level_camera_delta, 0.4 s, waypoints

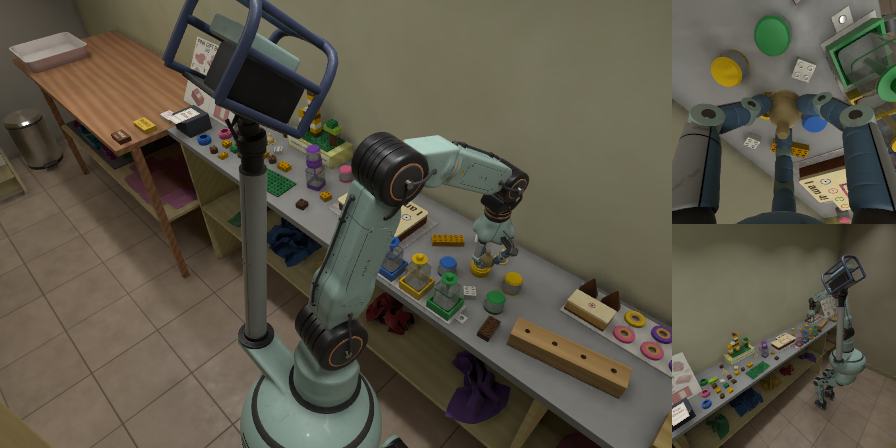R 346 860 805, 3 100 3, -94 2 33, 29, tips 0 -23 147, 19 11 146, -20 11 147. Base. Camera 1001, -3 67 74, 100 5 0

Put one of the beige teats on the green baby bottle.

R422473463499500501499t500500500i499499500m501500500 B500500500
